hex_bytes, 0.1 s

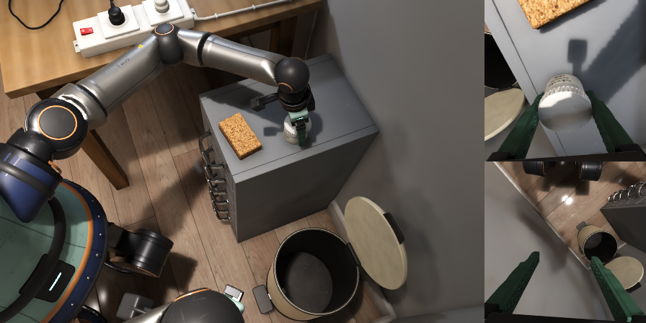R -30 545 3, 0 100 0, 40 0 92, 80. L 140 796 472, 19 98 5, -20 -1 98, 64. Camera 1443, 0 90 43, 100 0 0

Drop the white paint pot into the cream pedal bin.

8008008008008008000007EF7ED7B1800800800511
